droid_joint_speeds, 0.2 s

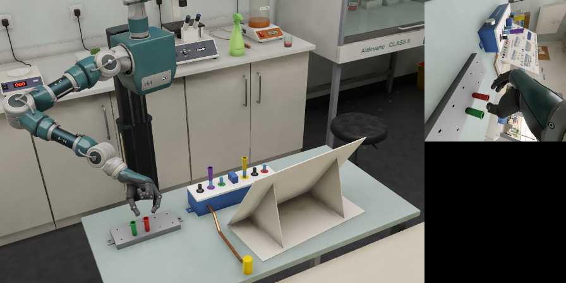R joints 29 81 -52 112 55 -17 -38, 533 -317 90, 65 -27 -71, 39 92 1, 34, tips 15 22 124, 24 71 126, 6 71 125, -10 40 66, -21 39 60. Torso joints 750. Base. Camera 1572 -827 968, -70 52 -49, 62 79 -4

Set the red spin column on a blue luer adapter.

[-0.02, -0.04, -0.02, -0.08, -0.01, 0.05, -0.03, 0.65, 0.000, 0.000, 0.000, 0.000, 0.000, 0.000, 0.000, 0.000, 0.000, 0.000, 0.000, 0.000, 0.000, 0.000, 0.000, 0.000, 0.000, 0.000, 0.00]
